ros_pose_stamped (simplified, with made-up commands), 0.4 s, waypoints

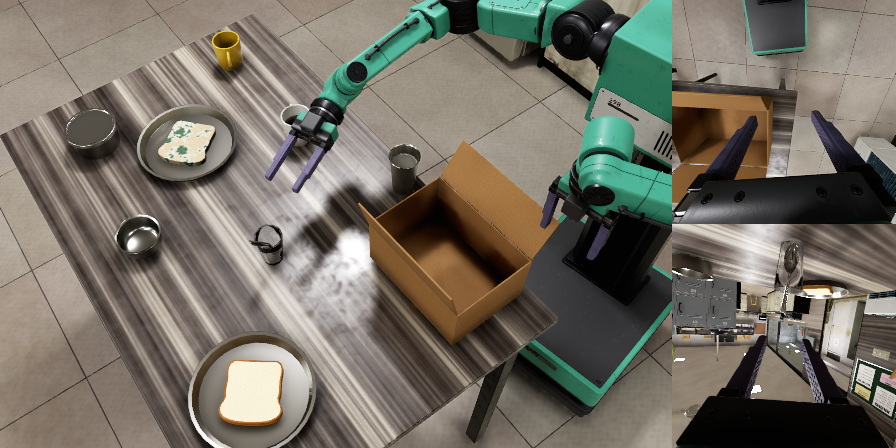R 607 -460 170, 95 23 -22, -24 97 0, 50. L 390 15 224, 0 0 -100, 0 100 0, 80. Camera 1063 211 1191, -37 -43 -83, -70 71 -5
right_pose: {position: {x: 0.6072, y: -0.4601, z: 0.1698}, orientation: {x: -0.092, y: 0.774, z: 0.075, w: 0.622}}
right_gripper: {position: 0.0504}
left_pose: {position: {x: 0.3901, y: 0.0145, z: 0.2242}, orientation: {x: 0.000, y: -1.000, z: -0.001, w: 0.001}}
left_gripper: {position: 0.0800}

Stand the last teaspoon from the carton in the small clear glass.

right_pose: {position: {x: 0.6028, y: -0.4609, z: 0.1735}, orientation: {x: -0.094, y: 0.773, z: 0.076, w: 0.623}}
left_pose: {position: {x: 0.3902, y: 0.0142, z: 0.2241}, orientation: {x: 0.000, y: -1.000, z: 0.000, w: 0.000}}
